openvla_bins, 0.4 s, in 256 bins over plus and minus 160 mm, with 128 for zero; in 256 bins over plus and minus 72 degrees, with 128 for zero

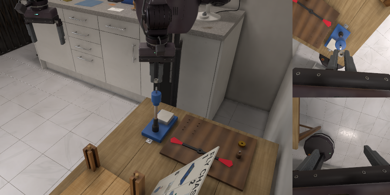R -385 -226 899, 1 80 60, -98 -10 15, 110. L 34 -66 780, 0 80 60, -100 -1 2, 15. Base. Camera 1480, -1 -80 -60

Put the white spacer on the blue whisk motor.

128 128 128 128 128 128 255 128 142 138 128 128 128 0 128 128 128
